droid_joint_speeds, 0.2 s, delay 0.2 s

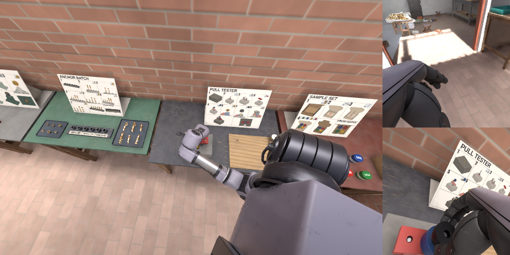R joints -11 -3 107 -40 -92 84, 331 -362 977, 0 0 -100, 4 -100 0, 35, tips 14 23 124, 23 73 125, 5 75 126, -13 67 122, -32 68 110. L joints -39 9 134 144 87 -52, 233 327 981, 50 12 -86, 35 -94 7, 96, tips 15 12 123, 26 -105 124, 5 -106 125, -16 -106 122, -40 -102 103. Torso joints 655. Base. Head -59 63. Camera 193 -54 1748, 23 -39 -89, -86 -51 0

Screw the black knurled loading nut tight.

[0.19, 0.02, -0.17, 0.07, -0.39, 0.52, 0.79, 0.000, 0.000, 0.000, 0.000, 0.000, 0.000, 0.000, 0.000, 0.000, 0.000, 0.000, 0.000, 0.000, 0.000, 0.000, 0.01, 0.00, 0.00, 0.00, 0.00, 0.00, 0.00, 0.000, 0.000, 0.000, 0.000, 0.000, 0.000, 0.000, 0.000, 0.000, 0.000, 0.000, 0.000, 0.000, 0.000, 0.000, 0.000, 0.000, 0.000, 0.00, 0.00, 0.00]
